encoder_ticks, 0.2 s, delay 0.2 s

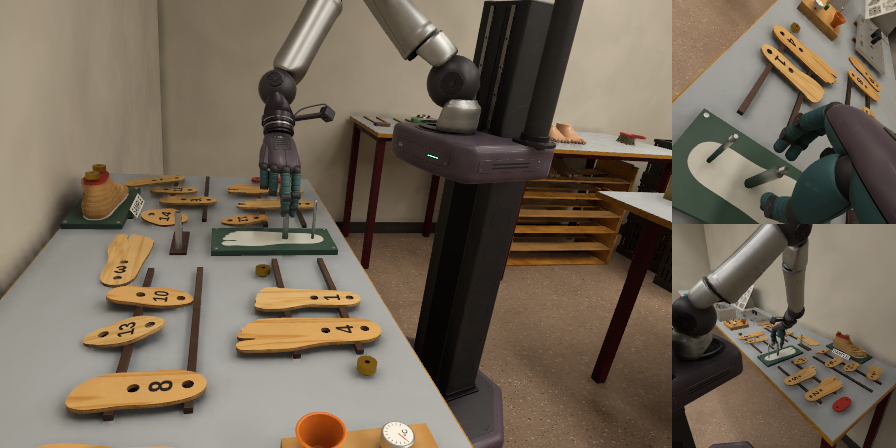R joints 44 49 41 111 16 28 -105, 462 39 83, 0 1 -100, 25 97 1, 41, tips 15 19 124, 23 75 126, 6 75 125, -10 41 65, -22 39 60. Torso joints 696. Base. Camera 798 830 378, -46 -81 -35, -88 46 10
2550,2610,2515,3314,2233,2370,859,41,15,19,124,23,75,126,6,75,125,-10,41,65,-22,39,60,696,0,0,2048

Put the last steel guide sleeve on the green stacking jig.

2456,2622,2475,3079,2203,2542,960,42,15,18,124,23,76,126,6,75,125,-10,40,66,-21,39,59,696,0,0,2048
